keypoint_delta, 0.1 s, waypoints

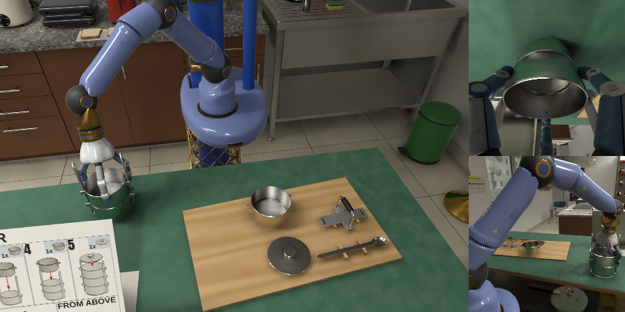R -354 714 659, 11 94 -31, 97 -18 -19, 110, tips 0 -66 147, 55 30 147, -53 29 147. Base. Camera 800, 0 67 74, 100 0 0

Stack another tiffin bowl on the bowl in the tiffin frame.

R499502501499502498507497496t500498500i501501500m498501500 B500500500
